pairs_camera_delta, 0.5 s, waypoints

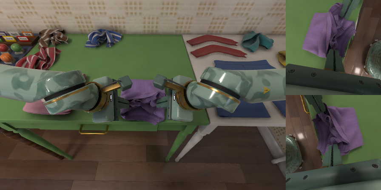R 59 29 432, -39 19 90, 9 -97 24, 2. L -59 30 431, 39 18 90, 9 97 -23, 2. Base. Head 0 52. Camera 1245, 0 -61 -79

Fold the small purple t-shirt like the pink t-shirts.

R: position x=+0 y=+24 z=+17 rotation rx=-2.1 ry=-0.2 rz=-0.3 grip=+1 | L: position x=+1 y=+27 z=+16 rotation rx=-1.7 ry=+0.2 rz=+0.4 grip=-1 | base forward=+0 left=+0 turn_left=+0.0
